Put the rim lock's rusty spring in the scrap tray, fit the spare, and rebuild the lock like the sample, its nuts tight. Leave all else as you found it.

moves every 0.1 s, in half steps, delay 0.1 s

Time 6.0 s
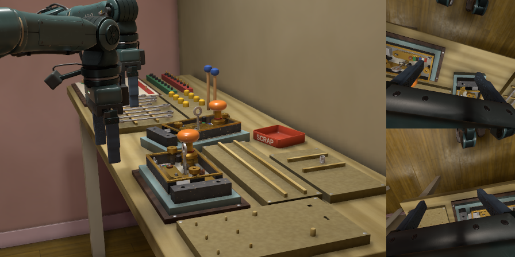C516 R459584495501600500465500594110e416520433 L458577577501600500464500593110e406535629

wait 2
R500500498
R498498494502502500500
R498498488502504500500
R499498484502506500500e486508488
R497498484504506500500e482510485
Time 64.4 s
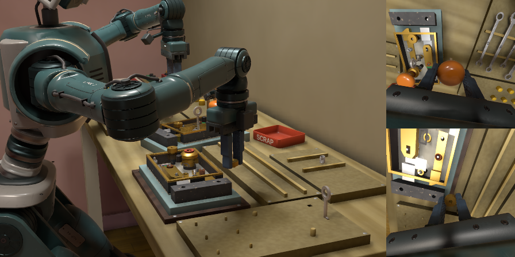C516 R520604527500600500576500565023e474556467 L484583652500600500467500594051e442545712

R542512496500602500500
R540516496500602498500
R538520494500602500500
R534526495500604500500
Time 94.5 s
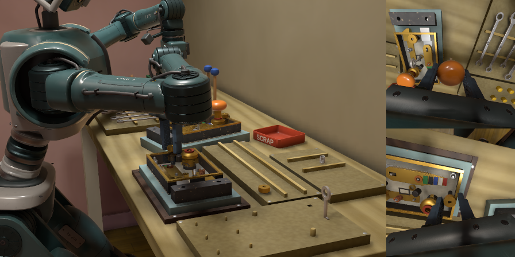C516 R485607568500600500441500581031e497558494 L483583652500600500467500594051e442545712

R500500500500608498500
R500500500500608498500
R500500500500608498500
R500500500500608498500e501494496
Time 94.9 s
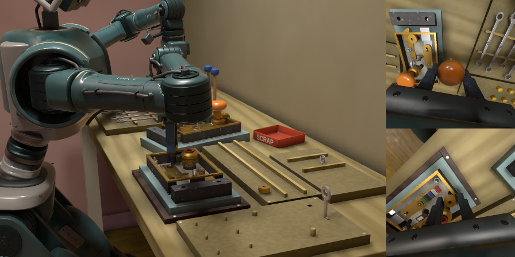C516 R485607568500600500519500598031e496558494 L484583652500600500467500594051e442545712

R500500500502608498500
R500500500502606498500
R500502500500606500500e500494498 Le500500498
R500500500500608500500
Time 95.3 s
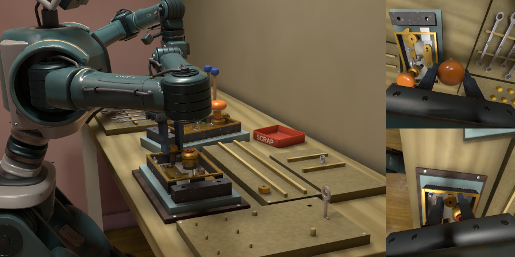C516 R485607568500600500584500554031e496557493 L484583652500600500467500594051e442545712

R500500500500608498500
R500498500500608498500
R500500500500608498500
R500500500500608498500
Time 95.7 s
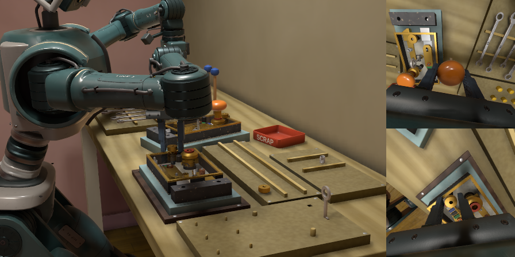C516 R485607568500600500597500475031e496556494 L483583652500600500467500594051e441545712

R500500500500608498500e500488500
R500500498500608498500
R500500498502608498500
R500500500502608500500
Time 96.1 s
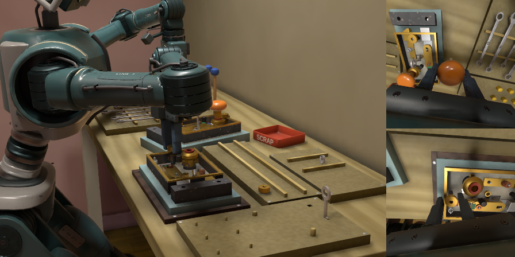C516 R485607568500600499548499412031e496554494 L484583652500600500467500594051e441544712

R500500500500600500500
R500500500500562500500
R500500500500514500482
R500500500500458500500
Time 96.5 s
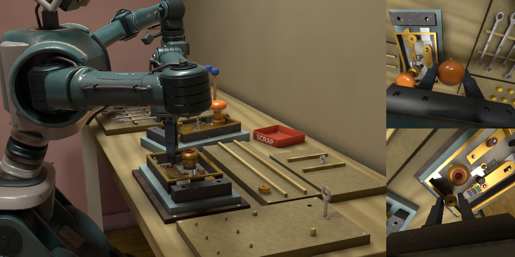C516 R485607568500600500486500401031e496554493 L484583652500600500467500594051e441545712

R500500500500414500500
R500500502500396500500e501496504
R500500502500392502500
R500500502500392502500
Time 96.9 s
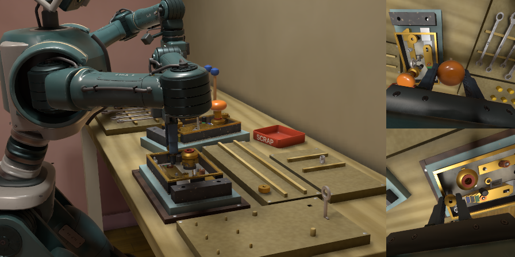C516 R485607567500600500534500406023e496554493 L483583652500600500467500594051e441545712

R500500502500392502500
R500500502500392502500
R498500502500392502500
R498500502500390502500e500502502
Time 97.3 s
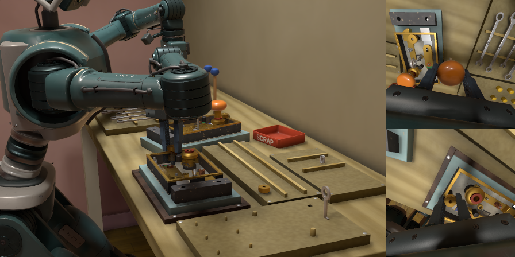C516 R485607567500600500587500451023e496555493 L483583652500600500467500594051e441545712

R498500502500392502500
R498500502500392502500
R498500502501392504500
R498500502499392504500e501498504
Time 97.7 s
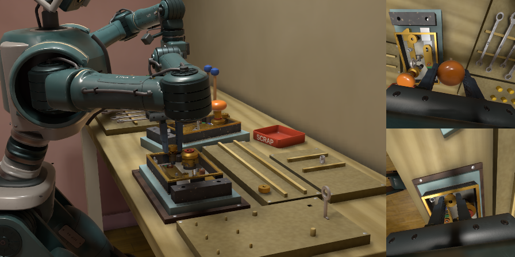C516 R485607567501600500592499540023e496556493 L484583652500600500467500594051e441545712

R498500502499392504500
R498500502499392504500
R498500502498392502500
R498500502498392502500
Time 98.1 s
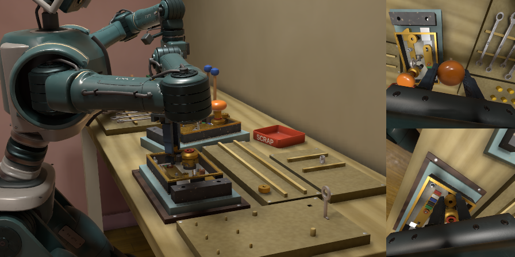C516 R485607567501600500533499594023e496557493 L484583652500600500467500594051e442545712

R498500502498390502500e502498502
R498500500500392502500
R498500500500392502500
R498500500500392502500
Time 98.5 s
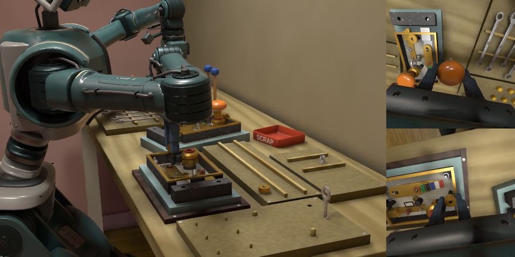C516 R485607568500600500453500589023e496558493 L484583652500600500467500594051e442544712

R498498500500392502500
R498500500500392502500e500496500
R500500500498400502500
R500496500500438500500
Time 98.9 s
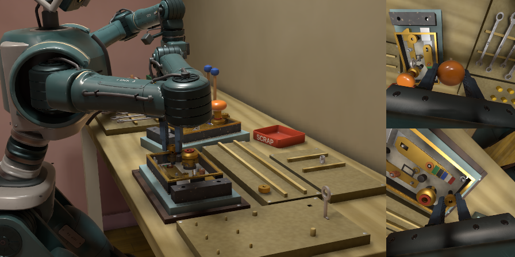C516 R485607568500600500407500536023e496558493 L484583652500600500467500594051e441545712

R500494500500478500500
hold
R500498502500500500500
hold
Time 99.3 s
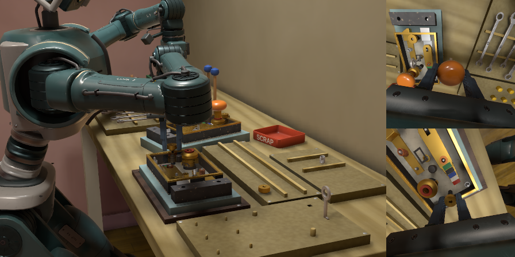C516 R485606568500600500400500499023e496558494 L484583652500600500467500594051e441545712

R500500500
hold
R500498500
R500496500
R500490500
R500486500
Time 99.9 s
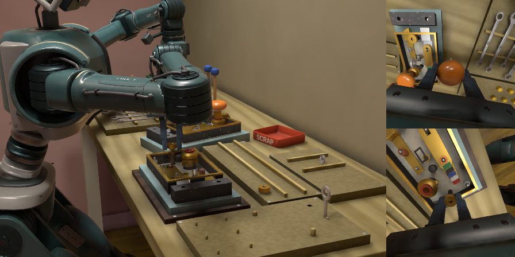C516 R485605568500600500400500499023e497558494 L484583652500600500467500594051e441545712

R502480502500508500500
R509476506500518500500
R531486522500536500500
R555500540500550500500
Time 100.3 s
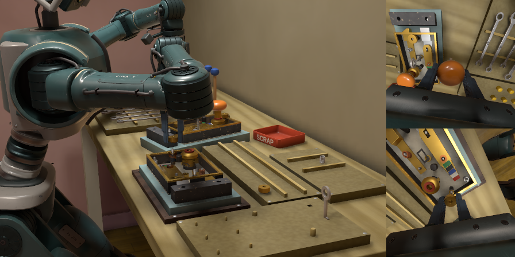C516 R486601569500600500400500509023e497556494 L483583652500600500467500594051e441545712

R569512549500560498500
R576520552500566498500
R576526552502566498500
R573534551502566498500
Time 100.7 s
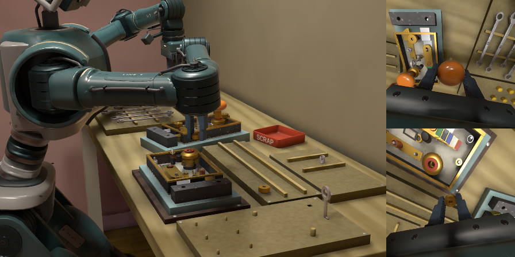C516 R502604580499600499415500553023e501556504 L483583652500600500467500594051e441545712

R560542543502562498500
R543548530502556498500
R524540516502542498500
R509528506500526498500
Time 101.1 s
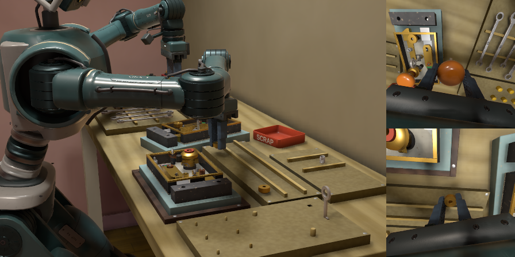C516 R513614588500600500446500584023e503560513 L484583652500600500467500594051e441545712

R502514502500512500500
hold
hold
hold
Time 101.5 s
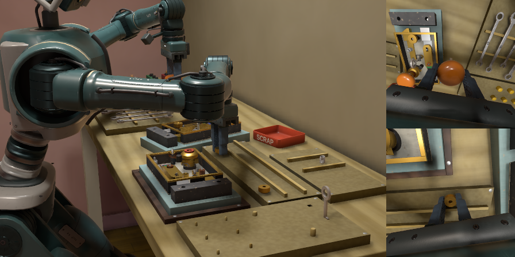C516 R514616588500600500454500589023e503562514 L484583652500600500467500594051e441545712

R500502500
R500506500
R500510500
R500510500
R500512500
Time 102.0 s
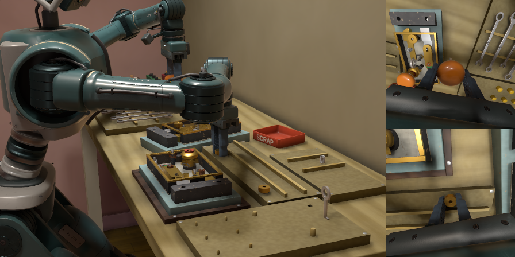C516 R514618588500600500453500588023e503563514 L484583652500600500467500594051e441545712

R500512500
R500500500
hold
hold
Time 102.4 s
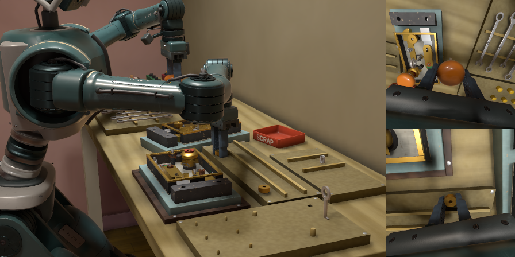C516 R514618588500600500453500588023e503563513 L484583652500600500467500594051e441545712

hold
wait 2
R500500500500500500513
hold
hold
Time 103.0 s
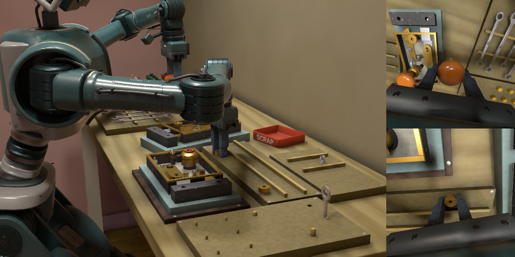C516 R514618588500600500453500588029e503563514 L484583652500600500467500594051e441545712

hold
hold
R500496500
R500492500
R500486500
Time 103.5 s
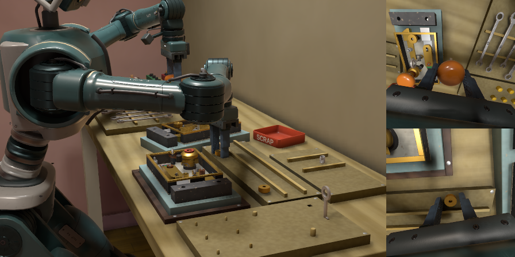C516 R514618588500600500453500588036e503563514 L484583652500600500467500594051e441545712

R500480498500504500490
R498478498500514500500
R495476493500530500500
R488470482500554498500
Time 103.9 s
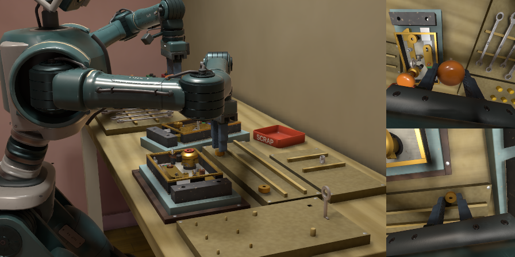C516 R513614588500600500460500592026e503561513 L484583652500600500467500594051e441545712

R480464469500576498500
R474464460500590500500
R471470455500596500500
R468476451500598500500
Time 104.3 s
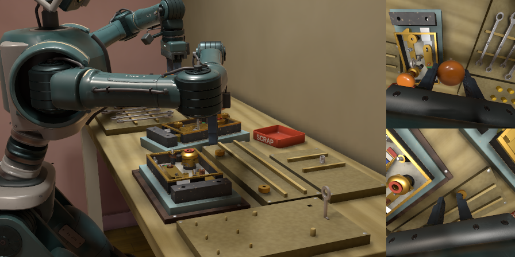C516 R510607582500600500509500600026e502558507 L483583652500600500467500594051e441545712

R465480450500598500500
R463486450500596500500
R465490448500596500500
R465494448500598500500
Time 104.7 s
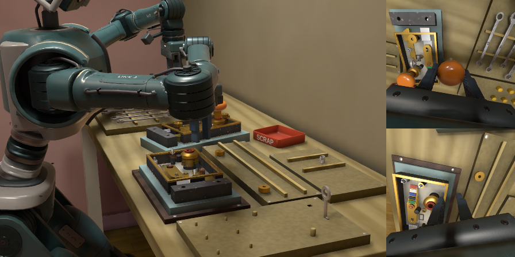C516 R501602570500600500580500561026e498556496 L484583652500600500467500594051e441545712

R465496448500598500500
R463498448500598500500e467492447
R465500450500596500500e465492450
R469506455498590500500e467496456
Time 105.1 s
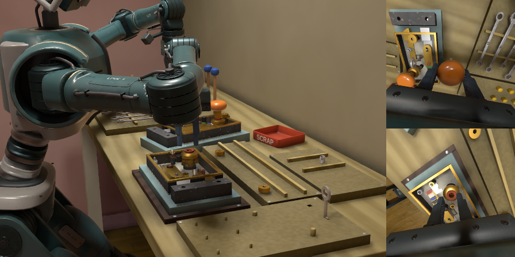C516 R494601558501600501600499491026e491555484 L484583652500600500467500594051e441545712

R476510464498580502500e473502465
R485510478500556502500e482506479
R494508489500532500500e489498488
R497508496500514500500e495498497
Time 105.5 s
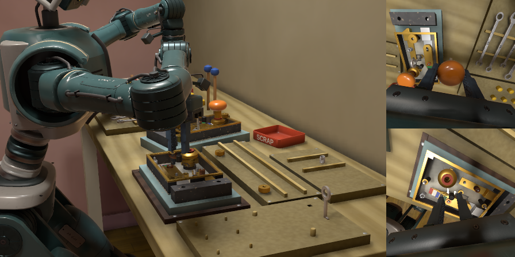C516 R489603551500600500582500443026e485555477 L484583652500600500467500594051e441544712

R500502500e500504502
Re500500502
hold
hold
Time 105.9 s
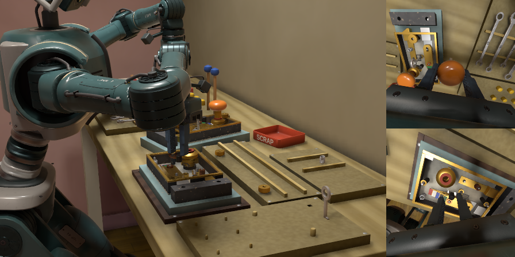C516 R489604551500600500580500440026e484555476 L483583652500600500467500594051e441544712

hold
hold
R502504498
R501508496
R502516498
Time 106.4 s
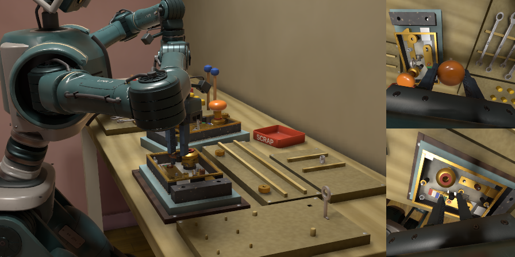C516 R489604551500600500580500440026e484555476 L484583652500600500467500594051e442545712

R500522500
R500518500
R500510500
R500504500
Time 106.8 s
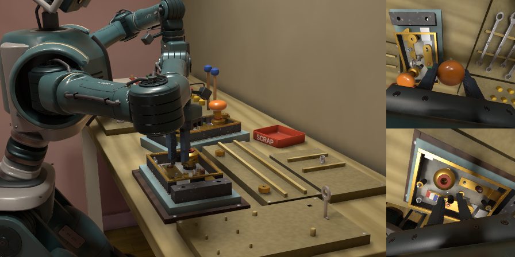C516 R489608551500600500580500440026e484557475 L484583652500600500467500594051e442545712

hold
R500500500500500500474
hold
hold
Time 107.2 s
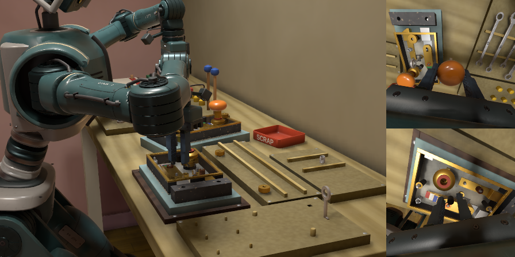C516 R489608551500600500580500440023e484557475 L484583652500600500467500594051e442545712

hold
hold
hold
R500494500e500488502 Le498490502
R500486500
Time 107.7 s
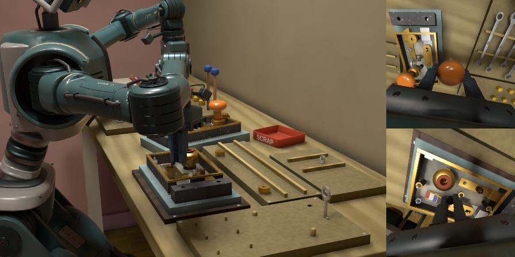C516 R489608551500600500580500440012e484557475 L484583652500600500467500594051e442545712

R500480500
R500478500
R511474502
R524474505
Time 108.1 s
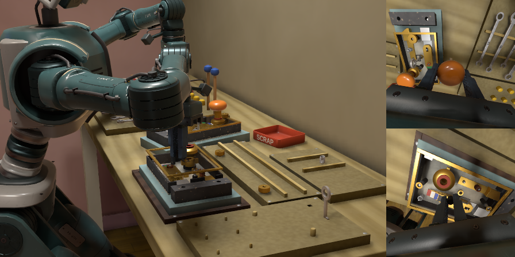C516 R489605551500600500580500440012e484555475 L484583652500600500467500594051e441544712

R547480513
R567488519
R582494524
R589500525500500498500
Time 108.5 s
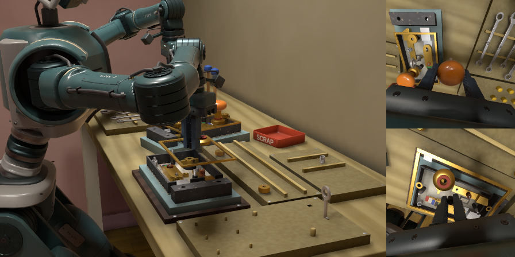C516 R499601553499600500580501440012e487554479 L484583652500600500467500594051e441544712

R591502525
R588504523
R588510523e525496542
R584520524
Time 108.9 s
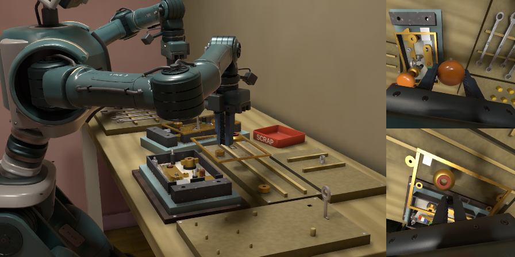C516 R518602559499600500580500440012e493554488 L484583652500600500467500594051e441544712

R565534518
R539548511
R517542505
R506526501
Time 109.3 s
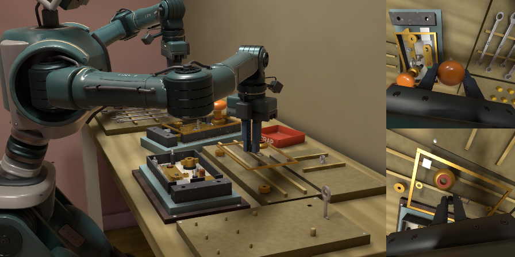C516 R532609562499600500580500440012e498557496 L484583652500600500467500594051e441544712

R500510500
hold
R500500500
hold
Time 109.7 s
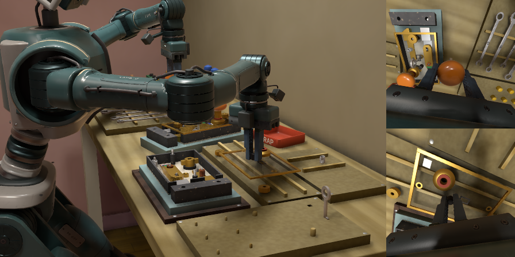C516 R533613563500600500580500440012e498558496 L484583652500600500467500594051e441544712

hold
R498502500
R498506500
R500510500
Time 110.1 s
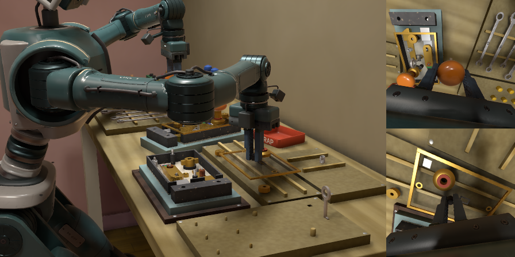C516 R533614563500600500580500440012e498559496 L484583652500600500467500594051e441544712

R500510500
R500510500
R500512500
R500498500
